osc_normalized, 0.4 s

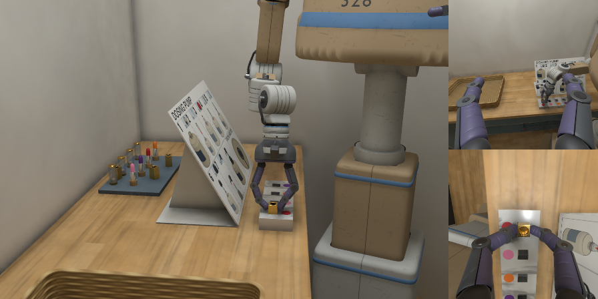R 282 -178 910, 23 7 -97, 29 -96 0, 16, tips 0 -16 146, 0 17 146. L 311 132 1329, 29 -95 -15, -96 -29 -3, 126, tips 0 75 146, 0 -74 147. Base. Camera 1201 169 1354, -85 -43 -30, -45 89 -1

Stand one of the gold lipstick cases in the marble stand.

[0.005, 0.000, 0.023, 0.000, 0.000, 0.000, 0.48, 0.000, -0.064, 0.003, 0.000, 0.049, 0.005, 0.000, 0.000, 0.000, 0.000, 0.000, 0.000, -1.00, 0.000, 0.000, 0.000, 0.000, 0.000, 0.000, 0.000, 0.000, 0.000]
